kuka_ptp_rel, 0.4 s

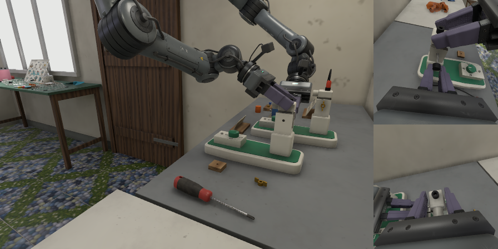R joints 23 7 -87 81 70 -53 -156, 476 18 988, 84 -5 -54, -5 -100 1, 43. L joints 47 34 -84 65 -37 29 -158, 474 88 936, -3 -82 -58, -100 3 1, 18. Torso joints 641. Base. Camera 530 -627 1127, -48 82 -32, 87 50 -2

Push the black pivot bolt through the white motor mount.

L: PTP_REL {A1 0.67, A2 -1.03, A3 -0.63, A4 -0.96, A5 -0.48, A6 0.50, A7 -0.38}
L: GRIP(8.1)
